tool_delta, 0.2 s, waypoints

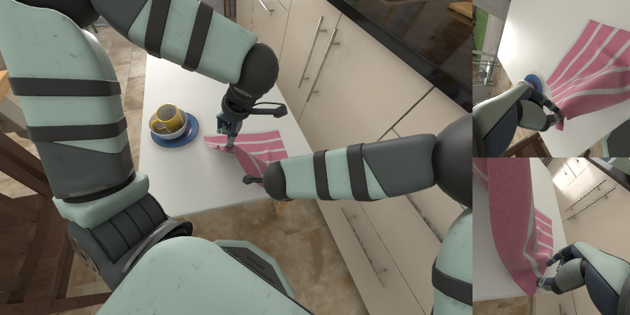R 134 527 260, 2 100 2, 41 -3 91, 15, tips 12 20 105, 14 59 105, 5 37 62, -8 34 55. L -20 400 305, -14 89 -43, 30 -37 -88, 0, tips 12 -34 104, 16 -44 105, 5 -38 53, -8 -36 47. Camera 1128, 0 84 54, 100 0 0

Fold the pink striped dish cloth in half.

R501498502499501501507t501495499i500504500m500500500r500500500 L500500500500500500501t503487495i500514494m500500500r500501501
